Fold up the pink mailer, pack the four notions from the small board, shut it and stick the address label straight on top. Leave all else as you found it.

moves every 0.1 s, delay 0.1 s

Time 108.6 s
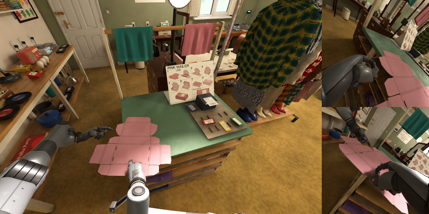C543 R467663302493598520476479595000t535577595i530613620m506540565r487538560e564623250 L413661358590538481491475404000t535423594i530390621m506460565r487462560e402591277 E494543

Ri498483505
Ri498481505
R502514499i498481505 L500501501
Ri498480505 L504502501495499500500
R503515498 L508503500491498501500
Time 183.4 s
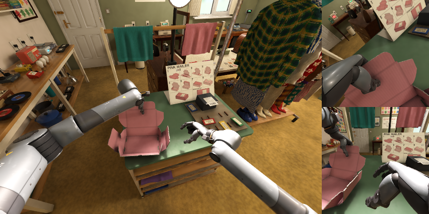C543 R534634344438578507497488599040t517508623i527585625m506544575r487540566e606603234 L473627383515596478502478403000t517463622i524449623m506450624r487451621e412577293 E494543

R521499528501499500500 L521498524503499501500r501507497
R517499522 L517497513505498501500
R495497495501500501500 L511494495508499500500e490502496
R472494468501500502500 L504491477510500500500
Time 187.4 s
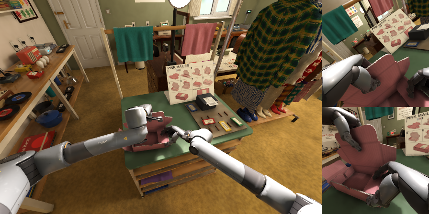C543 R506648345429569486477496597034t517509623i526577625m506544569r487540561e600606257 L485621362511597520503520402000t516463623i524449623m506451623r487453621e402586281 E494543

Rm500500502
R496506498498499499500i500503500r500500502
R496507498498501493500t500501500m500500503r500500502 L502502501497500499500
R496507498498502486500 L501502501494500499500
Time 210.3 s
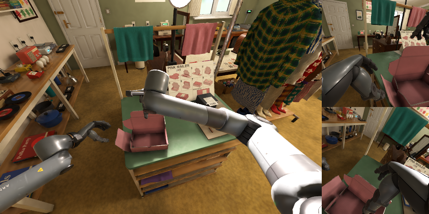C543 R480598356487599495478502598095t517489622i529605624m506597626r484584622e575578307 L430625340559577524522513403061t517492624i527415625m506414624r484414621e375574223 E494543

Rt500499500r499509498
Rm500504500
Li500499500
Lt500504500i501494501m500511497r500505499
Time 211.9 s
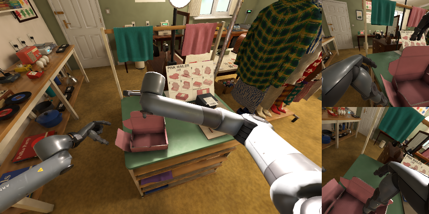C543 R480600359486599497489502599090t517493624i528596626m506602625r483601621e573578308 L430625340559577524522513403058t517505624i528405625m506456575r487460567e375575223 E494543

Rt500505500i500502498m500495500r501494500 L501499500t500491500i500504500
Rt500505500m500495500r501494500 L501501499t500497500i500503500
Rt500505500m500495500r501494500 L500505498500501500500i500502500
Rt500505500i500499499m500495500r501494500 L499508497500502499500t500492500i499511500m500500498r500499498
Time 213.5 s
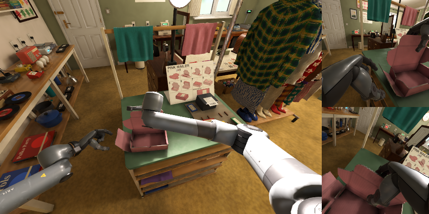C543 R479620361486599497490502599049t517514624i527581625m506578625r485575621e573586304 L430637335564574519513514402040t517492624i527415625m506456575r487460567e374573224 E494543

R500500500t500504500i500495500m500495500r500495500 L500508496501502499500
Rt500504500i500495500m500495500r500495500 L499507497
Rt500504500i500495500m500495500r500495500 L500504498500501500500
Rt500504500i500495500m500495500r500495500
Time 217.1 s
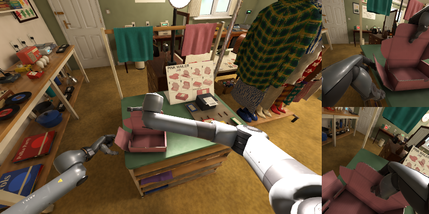C543 R479621362486599498490501599000t517539623i524553624m506552624r487550620e572587304 L440647334566573519519509402040t517492624i527415625m506456575r487460567e383591221 E494543

L524498502513502499500
L524497501513502501500
L524496502512503501500i500501500
Ri499482491 L524498506503507499500
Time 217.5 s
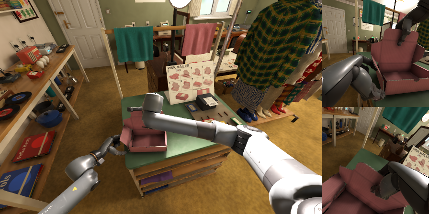C543 R479621362486599498490501600000t517539623i524552624m506552624r487551621e573586304 L450646335566569531518526405040t517492624i527415625m506456575r487460567e395603214 E494543

L522501511492510498500
R496509497 L518503512487511498500
L515504510486511498500i501495499
Rt508534483i499486493r501491496 L514505508486511498500i501488500
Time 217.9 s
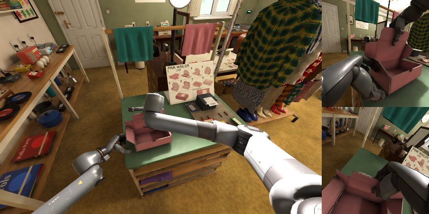C543 R481621362487599499490500599000t513537623i524549622m506554624r487557622e573586304 L457647337570569520509520402036t517493624i526425624m506456575r487460567e389600225 E494543

R495509496 L512505507487510498500i502484501
L511505505491507499500i502480501
R494509495m500488494r501490496 L509504503495505500500i502476501
L510504502497503500500i503472501
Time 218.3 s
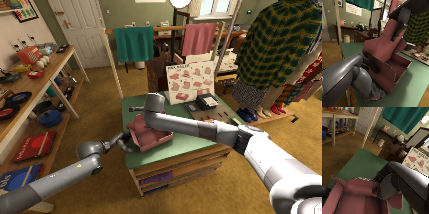C543 R481621363488599499489499599000t510538622i524547622m506555625r486561623e574586304 L460648339573568501498504400033t517492624i526430623m506456575r487460567e380586243 E494543

R495509495 Li503470501
Rt511533484r501491497 Li503468500
L509503503i503466499
Li504464498
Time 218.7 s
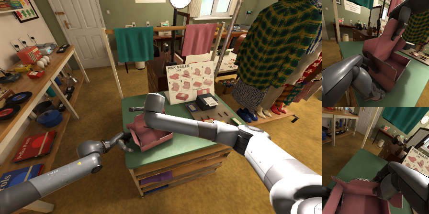C543 R481621363487599500489499599000t510538622i524547622m506555625r486562622e574586304 L460649339573568500497503400034t517492624i526428624m506456575r487460567e380584245 E494543

Li504463496
Ri499489494r501491497 Li504463495
L511502505i504463494e503502509
L512502505i504462494
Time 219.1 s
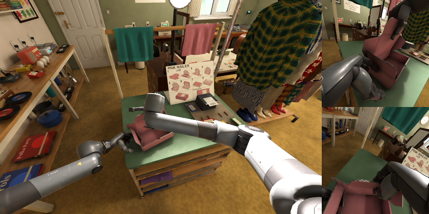C543 R481621363487599500489499599000t509538622i523547622m506556626r486564622e574586304 L460649338573568499496502400036t517492624i526423625m506456575r487460567e380584245 E494543

R494511495 Li504464493
Rr501491497 Li504465493
Li504465493
Li504465493
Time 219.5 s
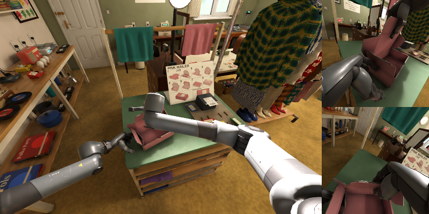C543 R481620363487599500489498599000t508539622i523546622m506557626r486565622e574586305 L461649338573568499497502400039t517493624i527418625m506456575r487460567e380585246 E494543

Rr501492497 L509501507
L512502506
L513502506
Rr501493498
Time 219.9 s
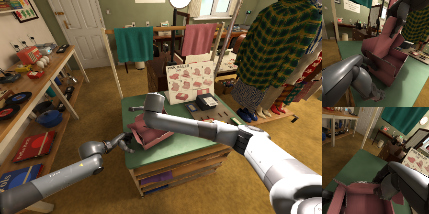C543 R481620363487599501489498599000t507539621i523546622m506558626r486566622e574586305 L462649338573568499497502400040t517493624i527417625m506456575r487460567e381585245 E494543

hold
Rr501494498
hold
hold
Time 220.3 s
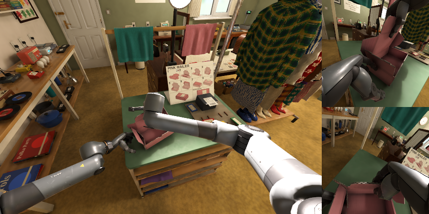C543 R481620363487599501490498599000t506540621i523546622m506558626r486567621e574586305 L463649338573568500497503400040t517493624i527415625m506456575r487460567e381586245 E494543

L505501503
Rr500495499 L502500501
L500500500i503470493
L498499500i503473493
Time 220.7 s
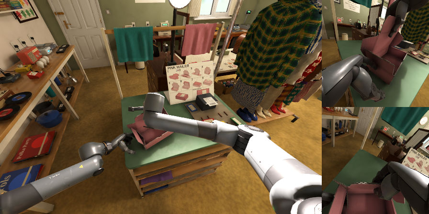C543 R480620363487599501489498599000t506540621i523546622m506558626r486568621e573586304 L462650337573568499496502400043t517493624i528410625m506456575r487460567e380586244 E494543

L496498500i502477494
L493496499i502482495
R495514495 L487495497i501488497
L481495495i501495499
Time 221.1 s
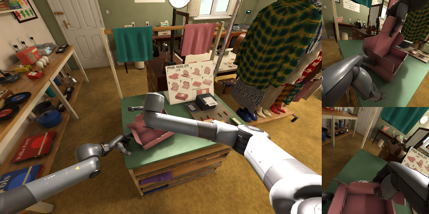C543 R480620363486599500490499599000t507540621i524547622m506558626r486566621e573586304 L459649335573569498496502400050t517493624i529395622m506456575r487460567e378583243 E494543

R495512497 L477495494i500503501
Ri499487493r500496499 L476495493i499508502
R499507498 L476494493i499511502
R501507498 L474494494i499515502
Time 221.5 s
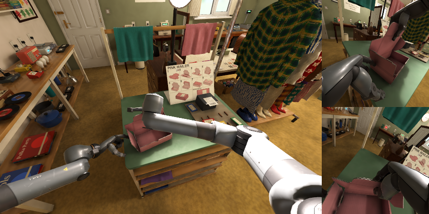C543 R479622362486599498490501600000t507540621i524547622m506556626r486564621e573587304 L450647331573568498495502400049t517492624i529398623m506456575r487460567e375573242 E494543

L469491497i499514502
L469490500i499510501
L481493501
hold
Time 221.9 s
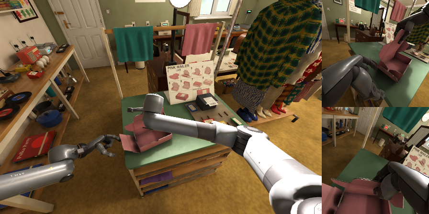C543 R479622361485599498490501600000t507540621i524547622m506556626r486564620e573587303 L438643330573568498495502400041t517493624i527414625m506456575r487460567e372558244 E494543

L499501500i500501500
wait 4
L500501501
hold
L500501501
hold
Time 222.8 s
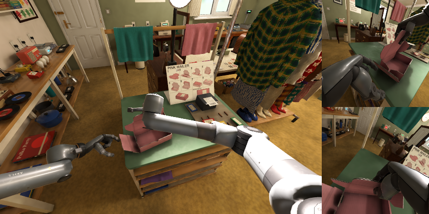C543 R479622361485599498490501599000t507540621i524547622m506556626r486564620e573587303 L438643330573568498495502400040t517493624i527415625m506456575r487460567e372556245 E494543

hold
L483497502503498502500
L468494506505496504500
L464494514507494505500
L470496520509494506500
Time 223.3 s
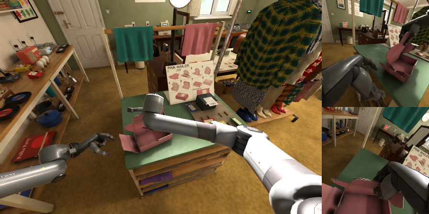C543 R479622361485599498490501599000t507540621i524547622m506556626r486564620e573587304 L429641332570571504499507400040t517493624i527415625m506456575r487460567e371554242 E494543

R500506499 L482499514506496504500
R500505499 L494500505502498501500
R500504499
R500503499
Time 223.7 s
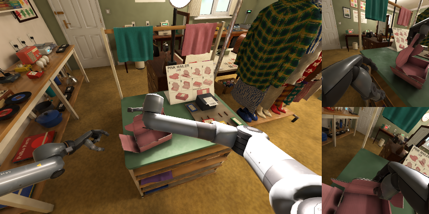C543 R479622361485599498490501599000t507540621i524547622m506556626r486564620e573587303 L423640337567573513504514401040t517493624i527415625m506456575r487460567e371556239 E494543

R500502499t512531485i499488494 L500500500
R500501499
R500501499499502499500
R500501499500503499500
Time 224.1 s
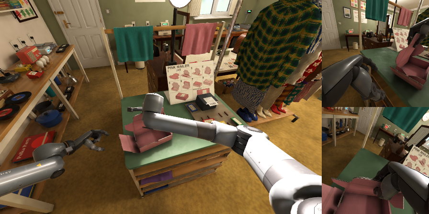C543 R479621361486599497490501600000t507540621i524548622m506556626r486564620e573587303 L423640337567573513504514401040t517493624i527415625m506456575r487460567e371556239 E494543

R500502500500503499500
R501502500500503499500
R501503500
R500505500
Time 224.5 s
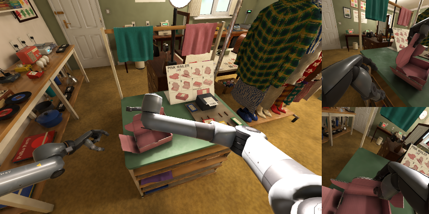C543 R479621361486599498495501600000t507540621i524547622m506556626r486564621e572587303 L423640337567573513504514401040t517493624i527415625m506456575r487460567e371556239 E494543

hold
R501505499499501500500
hold
R500505500
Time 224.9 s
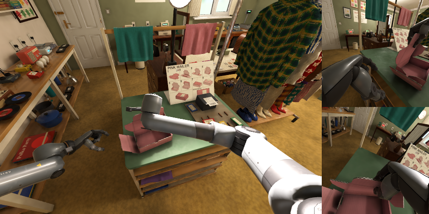C543 R479622361485599498496501600000t507540621i524547622m506556626r486564621e571587304 L423640337567573513504514401040t517493624i527415625m506456575r487460567e371556239 E494543

hold
R500503500
R500502499
R499501498500505499500
R498501496500509499500
R497502495500511499500 L500500500
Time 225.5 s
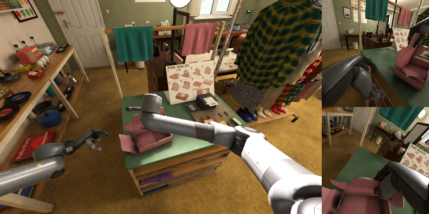C543 R479621361485599498499501600000t507540621i524547622m506556626r486564621e571588303 L423640337567573513504514401040t517493624i527415625m506456575r487460567e371556239 E494543

R497502495500512499500
R497502495499512499500
R497502496499512499500
R497502496500512500500e488501502
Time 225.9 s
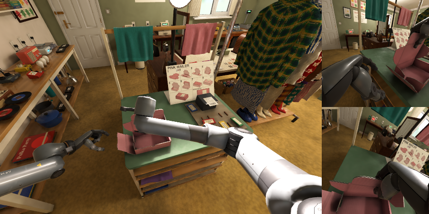C543 R478621359486599501515502599000t507540621i524547622m506556626r486565621e566590304 L423640337567573513504514401040t517493624i527415625m506456575r487460567e371556239 E494543

R497502496500511500500
R498504498500507499500
R499506500
R500507502498501499500
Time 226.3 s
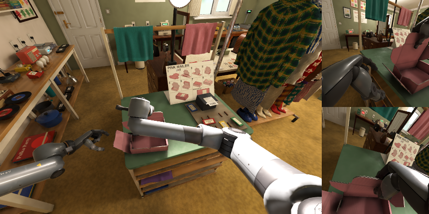C543 R477621358486599503530501596000t507540621i524547622m506556626r486565621e562590304 L423640337567573513504514401040t517493624i527415625m506456575r487460567e371556239 E494543

R500508505497500499500
R499508510495500499500
R499508513494500499500
R499508513494500499500
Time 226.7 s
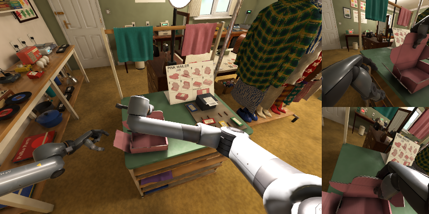C543 R476621360487599500530504595000t507540621i524547622m506556626r486565621e560589305 L423640337567573513504514401040t517493624i527415625m506456575r487460567e371556240 E494543

R500508512494500499500
R500508507
hold
R501507500499500500500
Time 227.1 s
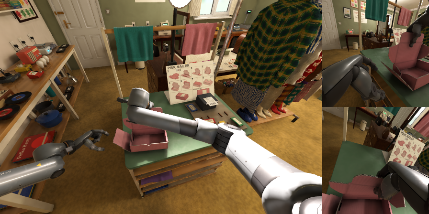C543 R476621364487599493530510595000t507540621i524547622m506556626r486565621e557587306 L423640337567573513504514401040t517493624i527415625m506456575r487460567e371556239 E494543

hold
L501501501
L507503500501498500500
L510503496501496500500
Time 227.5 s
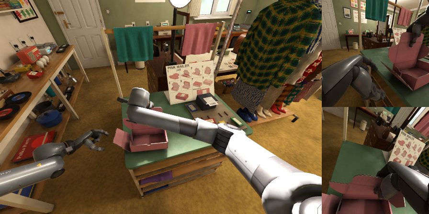C543 R476621364487599493530511595000t507540621i524547622m506556626r486565621e557587306 L423640337567573513504514401040t517493624i527415625m506456575r487460567e371556239 E494543

L515503492500496500500
L510501492501495500500
L502502493501493500500e520551456
L502502494501493501500
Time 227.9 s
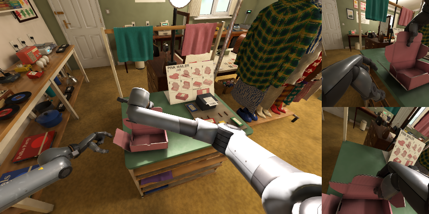C543 R476621364487599493530511595000t507540621i524547622m506556626r486565621e557587306 L428641334566573518510515402040t517493624i527415625m506456575r487460567e374573225 E494543

L510503490501492501500
L519506485502487500500e551557453
L522505485504487500500e559552457
L521500493505493501500e544533476
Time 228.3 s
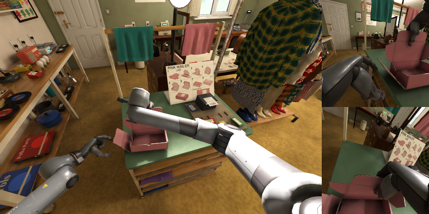C543 R476621364487599493530511595000t507540621i524547622m506556626r486565621e557587306 L432643329562573528523517404040t517493624i527415625m506456575r487460567e389594207 E494543

L520499501505498500500e525518492
L519499504504501499500e514511499
L519499504504503499500
R501507500499500499500 L519499504504503499500
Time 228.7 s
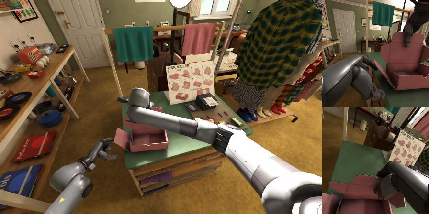C543 R476621364487599493530511595000t507540621i524547622m506556626r486565621e557587306 L440643328560571537529523407040t517493624i527415625m506456575r487460567e403605200 E494543

L518501503503502498500
L518502504502502498500
L516503504501502499500
L510503504
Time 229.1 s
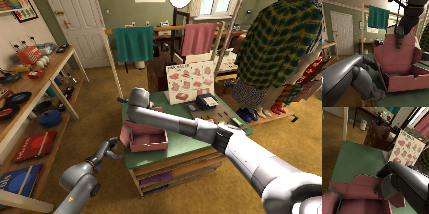C543 R476621365487599493530511595000t507540621i524547622m506556626r486565621e557587306 L448643329563568538526527407040t517493624i527415625m506456575r487460567e407608202 E494543

L506503502
hold
hold
hold
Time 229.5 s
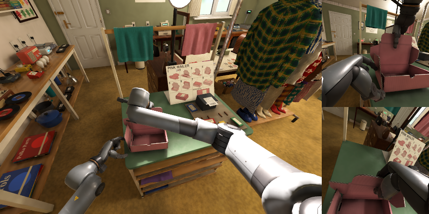C543 R476621364487599493530511595000t507540621i524547622m506556626r486565621e557587306 L451644330563568537526527407040t517493624i527415625m506456575r487460567e409610202 E494543

L501500502i500501500
L503500502
L505500503501501500500
L506500503502501500500
L506500503
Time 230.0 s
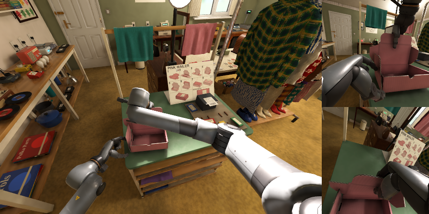C543 R476621364487599493530511595000t507540621i524547622m506556626r486565621e557587306 L452644330563568538525528407040t517493624i527416625m506456575r487460567e409610203 E494543

L506500502501501501500i500499500
L506501502502501501500
L508501503502502500500i500498500
L509501504502502500500i500497500
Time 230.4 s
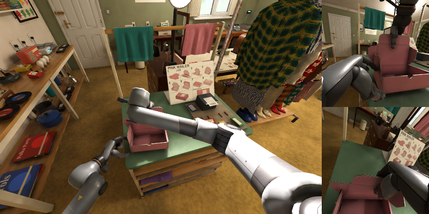C543 R477621365487599493530511595000t507540621i524547622m506556626r486565621e557587306 L454644331563567539524530408039t517493624i527417625m506456575r487460567e411611203 E494543

L508501504502502501500
L508502504500502500500i501494500
L509502505499503500500i501493500
L509503506498503500500i501492501
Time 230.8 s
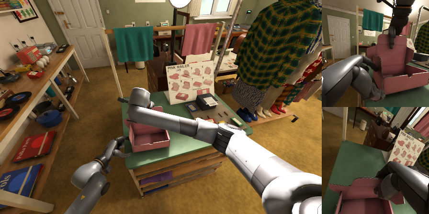C543 R477621365488599493530510595000t506541621i523546622m506556626r486567621e557587307 L456644331563567539523532408038t517492624i527420624m506456575r487460567e411612204 E494543

L508503506498504500500i501490501
R500501501500500500500 L499499500501499500500i501489501
Ri499491495 Li501488500
Li501491499
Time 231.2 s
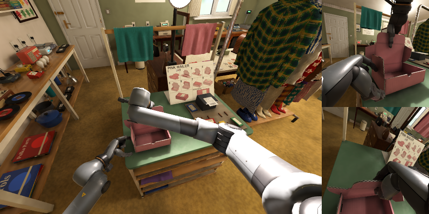C543 R477621365488599493529510595000t505541621i523546621m506556626r486568621e558587306 L457645332564567538522532408040t517492624i527416626m506456575r487460567e411612205 E494543

Li501496499
Li500499500
Li500501500
Li500503500
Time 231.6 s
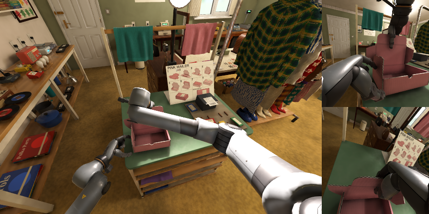C543 R477621365488599494530510595000t506541621i523547622m506556626r486567621e558587306 L456644332563567539523532408044t517493624i528409625m506456575r487460567e412612204 E494543

Li500504500
Li500504500
Li500504500
Li500504500
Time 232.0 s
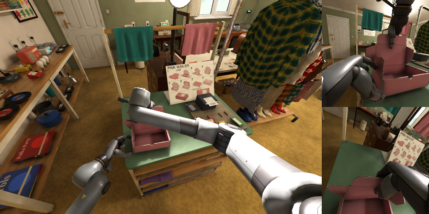C543 R477621365488599493530510595000t506541621i523547622m506556626r486567621e558587306 L456644332563567539523532408042t517493624i527412625m506456575r487460567e411612204 E494543

R499502500t515530485 L501501500i500504500
R499503500 L502502500
R499503500 L502503500i500503500
L502505501
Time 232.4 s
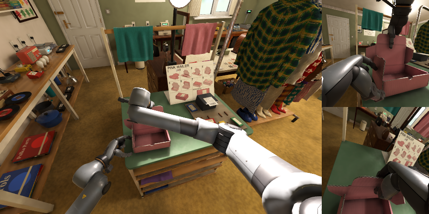C543 R477621365488599494530510595000t506541621i523547622m506556626r486567621e558587306 L457644332563567539523532408041t517493624i527415625m506456575r487460567e412613204 E494543

L502506501
L502506501
L502506501
L503504501i500501501
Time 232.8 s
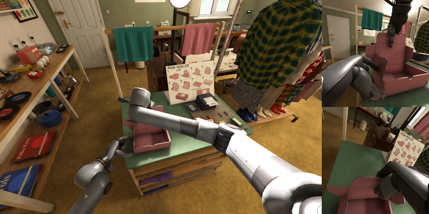C543 R477621365488599494529510595000t506541621i523547622m506556626r486567621e558587306 L457646332563567539523533408040t517493624i527416625m506456575r487460567e413613205 E494543

L504503501
L504503502
hold
Li500499500
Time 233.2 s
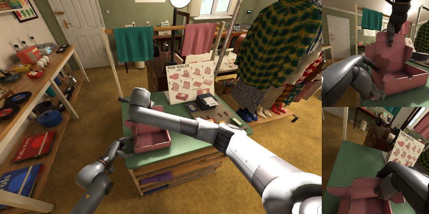C543 R477621365488599494529510595000t506541621i523546622m506556626r486568621e558587306 L458647332563566540523533408039t517492624i527417625m506456575r487460567e414614205 E494543

hold
Li500498500
L503502501
R499504500 L507499502500496500500i500497500
R499506500 L513495503500490500500
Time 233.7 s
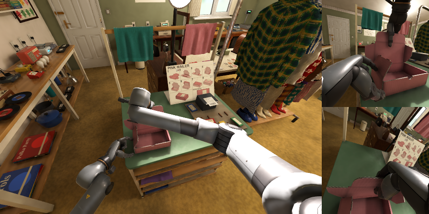C543 R477621365488599494529510595000t506541621i523546622m506556626r486568621e558587306 L458647332563566540523533408039t517492624i527417625m506456575r487460567e414614205 E494543

L515496506496493500500
L514501509491501498500
L510506511488506496500
R499506501 L507508510486507496500
